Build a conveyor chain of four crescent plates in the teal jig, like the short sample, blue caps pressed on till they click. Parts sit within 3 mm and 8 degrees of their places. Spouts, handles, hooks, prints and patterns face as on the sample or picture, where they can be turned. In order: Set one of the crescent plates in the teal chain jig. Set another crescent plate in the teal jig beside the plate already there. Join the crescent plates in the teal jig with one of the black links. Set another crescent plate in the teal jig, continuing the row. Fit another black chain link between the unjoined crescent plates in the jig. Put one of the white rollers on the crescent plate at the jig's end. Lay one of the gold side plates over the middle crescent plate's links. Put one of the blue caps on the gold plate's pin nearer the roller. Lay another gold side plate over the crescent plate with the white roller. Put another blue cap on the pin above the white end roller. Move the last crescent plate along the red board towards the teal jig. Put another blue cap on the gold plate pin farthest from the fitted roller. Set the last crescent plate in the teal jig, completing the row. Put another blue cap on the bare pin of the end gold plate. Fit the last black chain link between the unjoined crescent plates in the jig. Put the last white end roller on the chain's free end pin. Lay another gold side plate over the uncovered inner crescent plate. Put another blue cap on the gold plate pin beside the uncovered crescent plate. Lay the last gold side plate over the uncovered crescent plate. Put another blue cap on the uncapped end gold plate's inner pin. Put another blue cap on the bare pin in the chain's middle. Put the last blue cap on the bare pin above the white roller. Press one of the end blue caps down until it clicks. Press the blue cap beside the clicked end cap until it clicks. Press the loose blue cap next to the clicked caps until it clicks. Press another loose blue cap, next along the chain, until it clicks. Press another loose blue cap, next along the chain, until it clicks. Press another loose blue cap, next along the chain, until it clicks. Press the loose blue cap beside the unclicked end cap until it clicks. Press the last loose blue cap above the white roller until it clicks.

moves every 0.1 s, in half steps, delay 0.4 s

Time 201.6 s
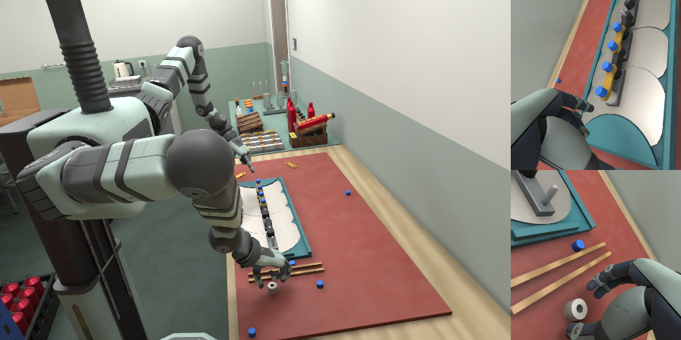C525 R495647401499600500593501536042t513512605i520566606m506566605r492534555e477543349 L473634539499600500416499555060t513510603i513411604m505464565r491466555e442522541

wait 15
R498510498t500504500i500496500m500497500 L494500520500504500500t500492501i500508501
R498522498t500507500i500493500m500494500 L488506541500510500500t500489497i500512497
R498522500t500510500i500490500m500491500 L480528563500516500500t500486491i500513492
R498514500t500511500i500491500m500489500 L477548578500518500500t500488488i500510488
R498508500t500505500m500495500 L474558585500518500500t500489490i500509490
Rt500505500i500495500m500495500 L477556578500518500500t500490495i500509495
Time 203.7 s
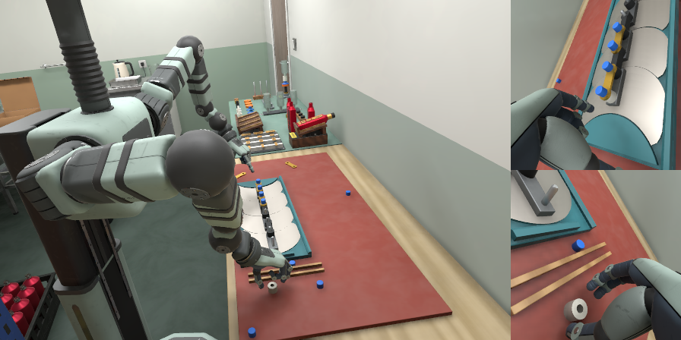C525 R495648401499600500593501536040t513513605i520565606m506566605r492534555e477544349 L473634541499600500417499556058t513508603i513413604m505463563r491466555e442523542

Rt500502499i499498499m500499499 L481546557502514500500t500499500i500501500
R497498496t500507498i499496499m499497499r500501498 L487532535502510500500t500494498i501506498m500500498r500500499
Rt501511496i499495498m499496498r500500497 L493514516t500497499i500503499m500500499r500500501
R498496498t501512496i499494498 L499502504i500504498r501500500
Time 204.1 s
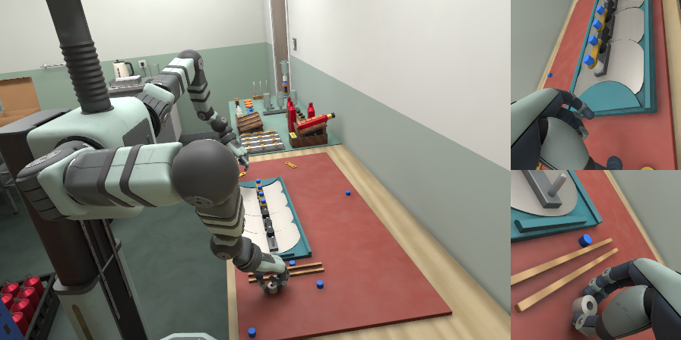C525 R495652401499600499593501536019t513523605i520555606m506555605r492534555e478547350 L469643556499600499424500565032t513491593i513430593m505463563r491466555e438535549

R500482508t501512497i499492498m500494498r500500498 Lt500501500i500500501m500500501r500500501
R501466524r500500498 Li500501500
R502456551r500500498 Lt500497499i500505499m500500499r500500499
R502452573t501513496r500500498 Lt500499500i500499500m500500501r500499500
